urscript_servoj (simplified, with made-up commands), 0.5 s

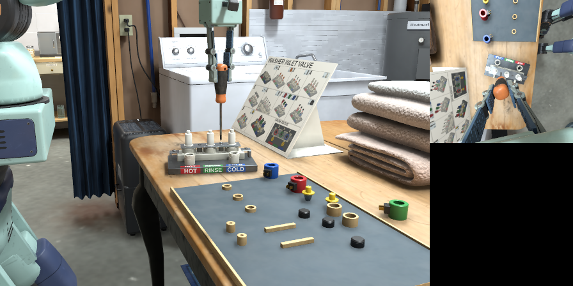R joints 9 61 78 84 121 -82 -40, 503 298 1009, 0 1 -100, -95 -32 0, 32. Torso joints 374. Camera 160 -765 1112, 28 93 -25, 96 -29 0
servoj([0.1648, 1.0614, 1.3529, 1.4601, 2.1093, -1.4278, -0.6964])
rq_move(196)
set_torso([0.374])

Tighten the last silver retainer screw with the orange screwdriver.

servoj([0.1834, 1.1636, 1.4746, 1.4553, 1.9926, -1.5221, -1.7933])
rq_move(255)
